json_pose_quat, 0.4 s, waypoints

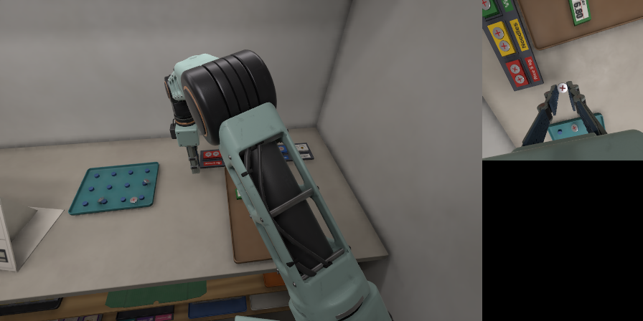R 523 354 82, 0 0 -100, -98 -21 0, 23. Base. Camera 1 143 638, 71 7 -70, 10 -99 0
{"arm": {"position": [0.523, 0.354, 0.082], "rotation": [0.001, -0.779, 0.627, 0.003], "gripper": 0.023}, "base": [0.000, 0.000, 0.000]}

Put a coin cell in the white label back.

{"arm": {"position": [0.594, 0.222, 0.082], "rotation": [0.000, -0.779, 0.627, 0.002], "gripper": 0.017}}
